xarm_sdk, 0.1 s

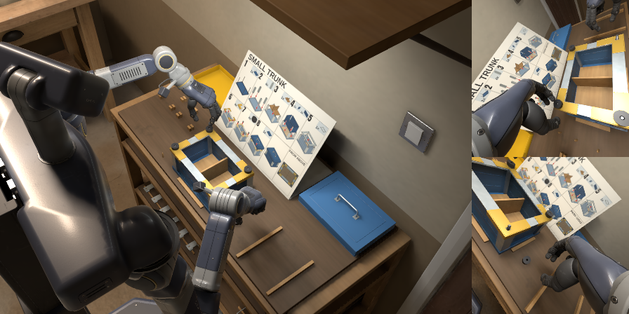R 420 -65 113, 0 0 -100, 92 39 0, 34, tips 15 22 124, 23 71 126, 7 72 125, -10 40 66, -21 39 59. L 511 277 166, -1 -1 -100, -65 76 0, 34, tips 15 -22 124, 24 -72 126, 6 -71 125, -10 -40 66, -21 -39 59. Base. Camera -33 -646 1222, 38 53 -76, 81 -59 0
right.set_servo_cartesian([419.6, -64.9, 112.6, -179.8, 0.0, 112.9])
right.set_gripper_position(300)
right.move_thumb(14.9, 22.4, 124.1)
right.move_index(23.5, 70.8, 125.7)
right.move_middle(6.8, 71.6, 125.4)
right.move_ring(-9.9, 40.2, 65.8)
right.move_little(-21.1, 39.3, 59.3)
left.set_servo_cartesian([511.2, 276.9, 166.2, 180.0, -0.6, -139.6])
left.set_gripper_position(305)
left.move_thumb(15.2, -22.0, 124.2)
left.move_index(23.8, -71.8, 125.5)
left.move_middle(5.8, -71.1, 125.1)
left.move_ring(-10.1, -39.9, 65.9)
left.move_little(-21.5, -39.1, 59.4)
base.move(0.0, 0.0, 0.0)

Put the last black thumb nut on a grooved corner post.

right.set_servo_cartesian([421.3, -36.0, 77.2, -179.7, 0.1, 106.9])
right.set_gripper_position(303)
right.move_thumb(15.0, 22.0, 124.9)
right.move_ring(-10.0, 40.2, 65.3)
right.move_little(-21.7, 39.3, 58.6)
left.set_servo_cartesian([490.8, 313.2, 185.4, 179.5, -0.7, -137.6])
left.set_gripper_position(307)
left.move_thumb(15.7, -22.1, 124.1)
left.move_index(23.8, -71.6, 125.5)
left.move_middle(5.9, -70.7, 125.2)
left.move_ring(-10.1, -40.0, 66.0)
left.move_little(-21.4, -38.8, 59.6)
